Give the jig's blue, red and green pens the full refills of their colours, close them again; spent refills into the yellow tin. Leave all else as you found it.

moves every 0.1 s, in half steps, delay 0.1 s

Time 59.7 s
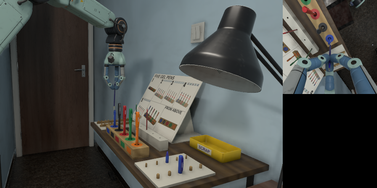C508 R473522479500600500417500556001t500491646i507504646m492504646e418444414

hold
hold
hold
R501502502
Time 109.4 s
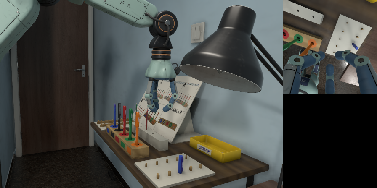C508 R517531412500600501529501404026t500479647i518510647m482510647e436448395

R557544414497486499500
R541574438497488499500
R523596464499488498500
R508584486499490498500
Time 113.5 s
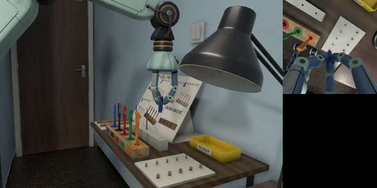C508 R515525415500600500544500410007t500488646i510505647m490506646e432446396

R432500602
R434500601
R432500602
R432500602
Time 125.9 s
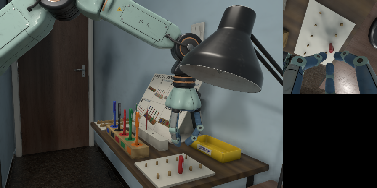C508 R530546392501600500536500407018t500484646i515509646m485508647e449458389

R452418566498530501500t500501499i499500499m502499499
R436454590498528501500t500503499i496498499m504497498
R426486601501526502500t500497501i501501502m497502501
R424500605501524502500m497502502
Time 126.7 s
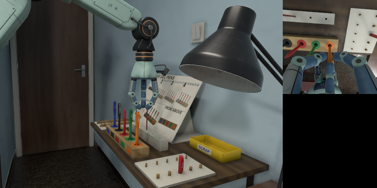C508 R502532431501600500497500400016t500484647i514508647m486508647e427443400

R427504598501522502500
R443504578501516502500
R462502552501512502500
R481502526
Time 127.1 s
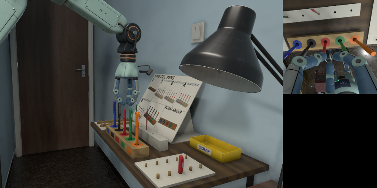C508 R488533451501600499483500402016t500484647i514508647m486508647e421442405

R495500508
hold
hold
R500524500
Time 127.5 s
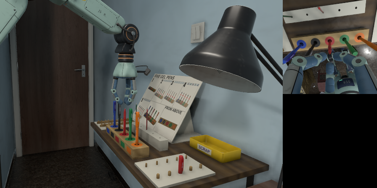C508 R486533453500600500481500402016t500484647i514508647m486508647e420442405

R499546498
R501550497
R502540499
R500524500
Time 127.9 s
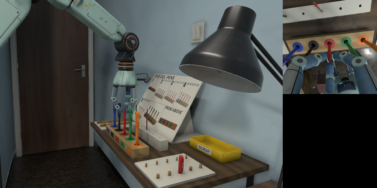C508 R486542452500600500481500402016t500484647i514508647m486508647e422443407

R498508501
hold
Rt500506500i495497500m505497500
hold
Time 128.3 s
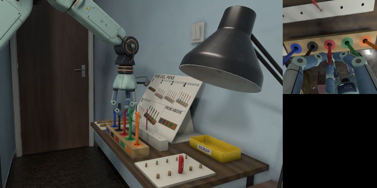C508 R486544453500600500481500402016t500484647i514508647m486508647e423444408

Rt500506500i495497500m505497500
Rt500501500i495497500m505497500
Rt500502499i498499499m502499499
Rt500508496i491495495m508495495
Rt500513493i485491490m514492490
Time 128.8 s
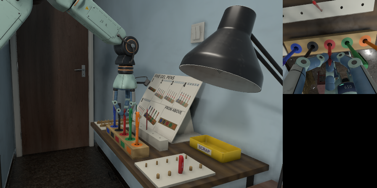C508 R486544453500600500481500402006t500488647i509506648m491505648e423444407

Rt500516491i482489487m518489487
Rt500515492
R500498500500498500500m517490488
R500498500500484500500i484490489
R500498500500468500500
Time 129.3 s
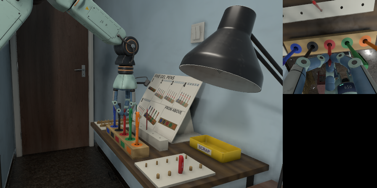C508 R486544453500600500483500401003t500490647i508505646m492505646e423444408

R500498500500454500500
R500498500500440500500
R500498500502420499500
R500498500502410499500
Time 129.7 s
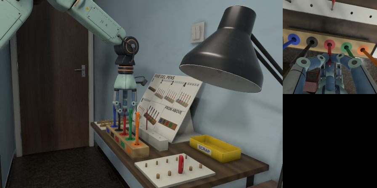C508 R486544453500600500515500401003t500490647i508505646m492505646e423444408

R499498498500440500500
R500498500500478500500
Rt500514492m516489489
hold
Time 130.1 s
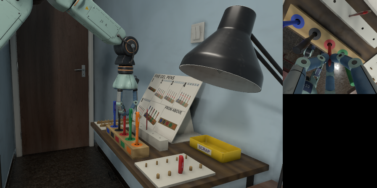C508 R486544453500600500556500417003t500490647i508505646m492505646e423444407

hold
hold
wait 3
R499496498500454500500t500513493i485490490m515489490
R500496500500410500500i486490490m514490490
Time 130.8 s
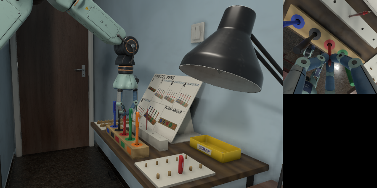C508 R486544453500600500560500420003t500490647i508505646m492505646e423444407

R500498500500396500500i487491491
R500498500501392502500t500512493
R500498500501392502500t500512494m513490491
R502498499500392500500
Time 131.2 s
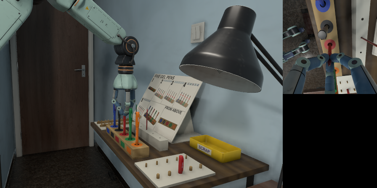C508 R486544453500600500599500488004t500490647i508505646m492505646e423444408

R499496498502394499500t500512494i488492492
R500498500502394499500m513491492
R500498500500394500500
R500498500500392500500
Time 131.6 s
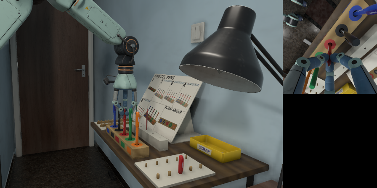C508 R486544453500600500577500564004t500489647i508504646m491504647e423444407

R500498500500394500500
R500498500500392500500
R500498500500392500500
R500498500500394500500
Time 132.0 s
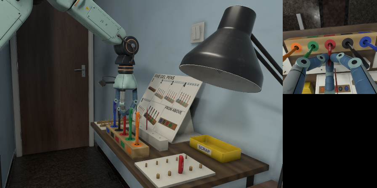C508 R486544453500600500506500600004t500489647i508505646m491505647e423444408

R500498500500394500500
R500498500503394501500
R500498500503394501500
R501498497500392500500
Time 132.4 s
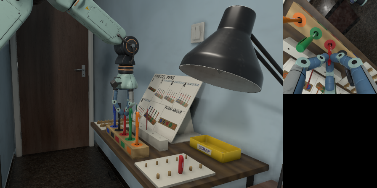C508 R486544453500600500431500572004t500489647i508505646m491505647e423444408

R500498500499394498500
R500498500502394499500
R500498500502392499500
R500498500500400500500
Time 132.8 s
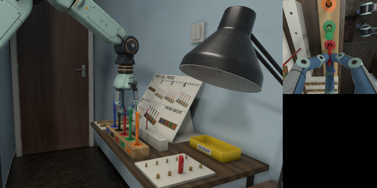C508 R486544452500600500400500500004t500489647i508504646m491505647e423444407

R500498500500438500500
R500498500500478500500
hold
hold
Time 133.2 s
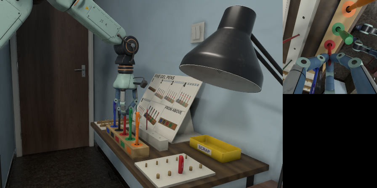C508 R486544453500600500407500462004t500489647i508504646m491505647e423444407

Rt500509495i491494494m510492493
Rt500504498i496497498m504497498
Rt500499500i501500500m499500500
Rt500497500i502501500m497502500
Rt500495500i504502500m496502500
Ri505503499m496503499
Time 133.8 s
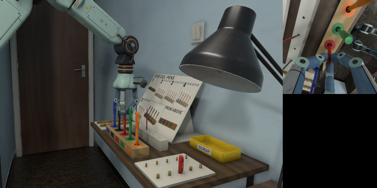C508 R486544453500600500407500462010t500486647i511506647m489506647e423444407

Ri503502500
Rm499501500
R500500500500506500500
R500500500500542500500t500501499
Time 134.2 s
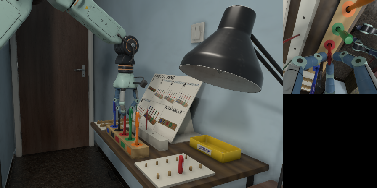C508 R486544453500600500407500463016t500483647i514508647m486508647e423444407

R500500500500584500500
R500500500500602500500
R500500500500608500500
R500500500498610501500
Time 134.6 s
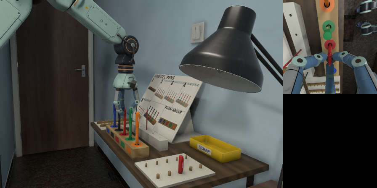C508 R486544453500600500403500524015t500484646i514508647m486508647e423444407

R500500500498608501500
R500500500500608500500
R500500500500608500500
R500500500498608501500
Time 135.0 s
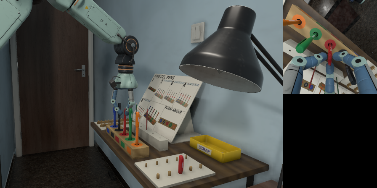C508 R486544453500600500453500588015t500484646i514508647m486508647e423444407

R500500500498608501500
R500500500500608500500
R500500500500608500500
R500500500500608500500
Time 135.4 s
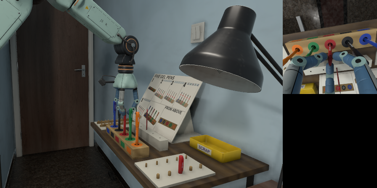C508 R486544453500600500534500594015t500484646i514508647m486508647e423444407

R500500500498606501500
R500500500498606501500
R500500500500608500500
R500500500500608500500
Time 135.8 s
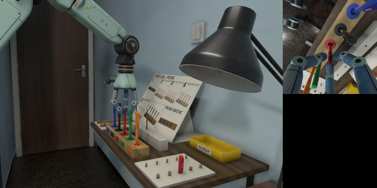C508 R486544453500600500592500540015t500484646i514508647m486508647e423444408

R500500500500608500500
R500500500498608501500
R500500500498608501500
R500500500499608498500
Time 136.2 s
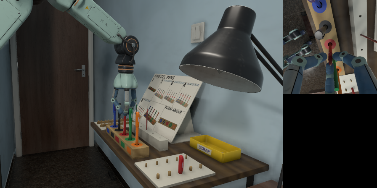C508 R486544453499600500587501450015t500484646i514508647m486508647e423444407

R500500500499608498500
R500500500500606500500
R500500500500606500500
R500500500498608501500
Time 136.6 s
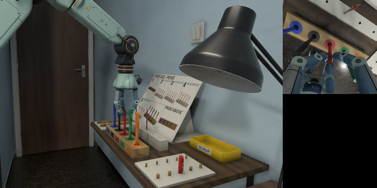C508 R486544453500600500531500405015t500484646i514508647m486508647e423444407

R500500500498608501500
R500500500499608498500
R500500500499604498500t500504501i496498500m504497500
R500500500500568500500i495498500m505497500
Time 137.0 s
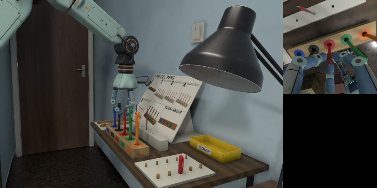C508 R486544453500600500452500412015t500485646i514508647m486508647e423444407

Rt500505500i495497500m505497500
R500500500500504500500t500506500i495497500m505497500
R499500498500496500500t500501499i495497499m501500499
R499500498500458500500t500504497i495497496m506497496
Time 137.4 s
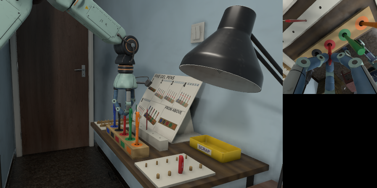C508 R486544453500600500436500423006t500489648i509506648m490505648e423444407

R500500500500416500500t500508495i490494493m511494493
R500500500500396500500t500511494i488493492m514492492
R500500500500392500500t500512494i487492491m514492491
R500498500500392500500i488492492m513492492
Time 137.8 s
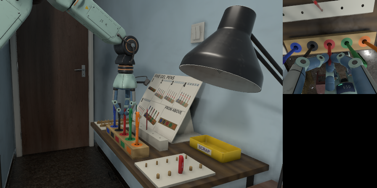C508 R486544452500600500504500400004t500489646i508505646m492505646e423444407

R500498500503392501500
R500498500503394501500
R500498500500394500500
R500498500500390500500
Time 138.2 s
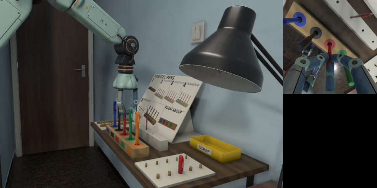C508 R486544452500600500569500428004t500489646i508505646m492505646e423444407

R500498500500392500500
R500498500502392499500
R500498500502392499500
R500498500500394500500
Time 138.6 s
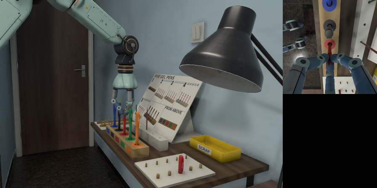C508 R486544453500600500600500502004t500489646i508505646m492505646e423444407

R500498500500392500500i489491492m512491492
R500498500501392502500
R500498500500392500500
R500500500500392500500
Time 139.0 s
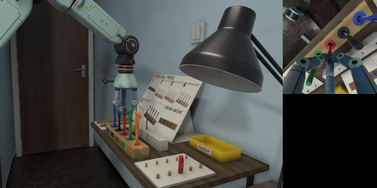C508 R486544453500600500567500575004t500489646i508505646m492505646e423444407

R500498500500390500500
R502498499500392500500
R500498500500394500500
R499498498502394499500m511490492
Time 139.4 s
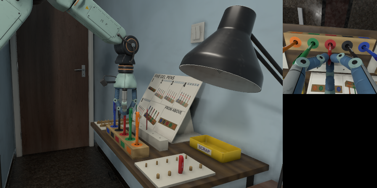C508 R486544453500600500490500599004t500489646i508505646m492505646e423444408

R499498498502392499500
R500498500500390500500
R500500500500392500500
R500500500500392500500
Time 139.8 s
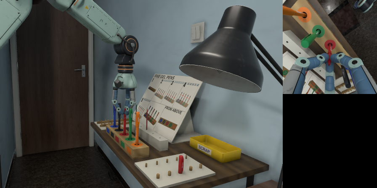C508 R486544453500600500420500560004t500489647i508505646m492504646e423444407

R500498500500392500500
R500498500500392500500
R500498500500396500500i490490493
R500498500500432500500
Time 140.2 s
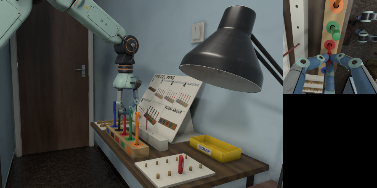C508 R486544452500600500402500482004t500489647i508505646m492504646e423444407

hold
Rt500510495i491492494m509492494
R500500500502500499500t500509496i493493496m507494496
hold
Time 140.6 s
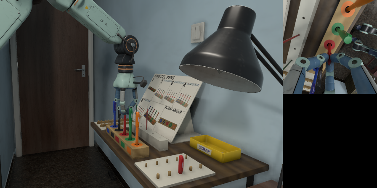C508 R486544453501600500407501463004t500489647i508505646m492504646e423444407

Rt500510495i493493495
Rm507493495
hold
hold
R500502500
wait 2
Rt500508496i495494496m506495496
Rt500503499i498498499m502498499
Rt500499500i501500500m499500500
Rt500497500i503501500m497501500
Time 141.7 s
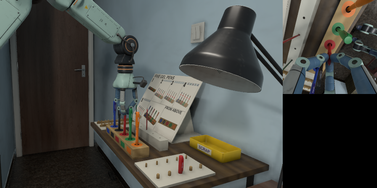C508 R486544452501600500407501463005t500488647i509505646m491504647e423444407

Rt500496500i504502500m496502500
hold
Rt500498500i503502500m497502500
hold
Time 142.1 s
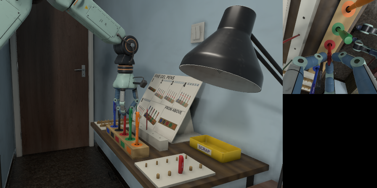C508 R486544452501600500407501463013t500484647i512507646m487506647e423444407

R500500500500504500500
R500500500498542501500m500501500
R500500500498584501500
R500500500500602500500
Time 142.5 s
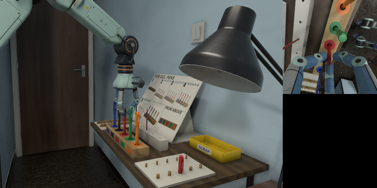C508 R486544452500600499401500484016t500484647i514508646m486507646e423444407

R500500500500608500500
R500500500500608500500
R500500500500606500500
R500498500500608500500
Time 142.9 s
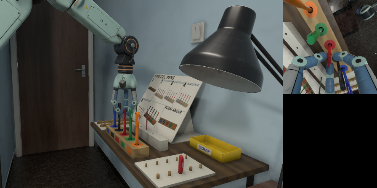C508 R486544452500600500427500569016t500484647i514508646m486508646e423444407

R500500500498608501500
R500500500498608501500
R501500502500606500500
R500500500500608500500
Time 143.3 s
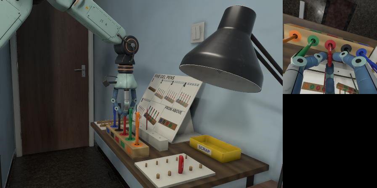C508 R486544453500600500501500600016t500484647i514508646m486508646e423444407

R500500500498608501500
R500500500498608501500
R500500500500606500500
R502500499500608500500
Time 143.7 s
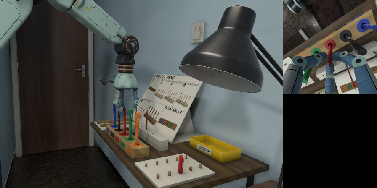C508 R486544453500600500567500574016t500484647i514508646m486508646e423444408

R502500499500606500500
R500500500500606500500
R498500501498606501500
R500500500498606501500
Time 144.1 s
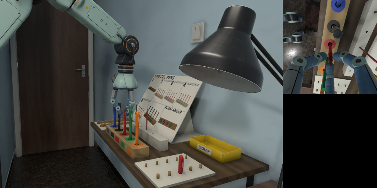C508 R486544452500600500600500502016t500484647i514508646m486508646e423444407

R500500500499608498500
R500500500499608498500
R500500500500608500500
R500500500500608500500
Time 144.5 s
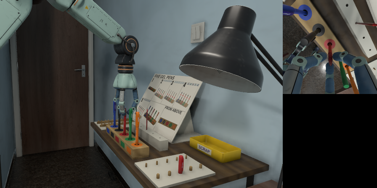C508 R486544452500600500569500428016t500484647i514508646m486508646e423444407

R500500500498606501500
R500500500498608501500
R500500500500608500500
R500500500499606498500
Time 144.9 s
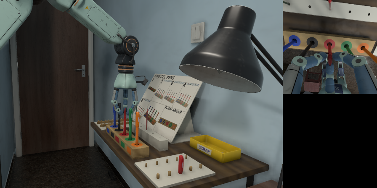C508 R486544452500600500494500400016t500484647i514508646m486508646e423444407

R500500500499602498500t500506499i496498500m504498500
R500500500500566500500
Rt500506500i496498500m504498500
Rt500499500i496498500m504498500
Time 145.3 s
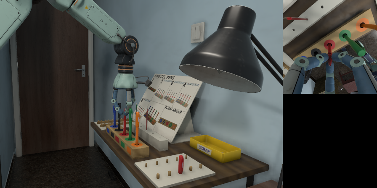C508 R486544452500600500438501421008t500488647i511506647m489506647e423444407

R500500500500500500500t500499500i496498500m504497500
Rt500504498i496498498m504498498
Rt500509496i491495494m509495494
Rt500513494i487492490m514493490
R500500500500494500500i487493491
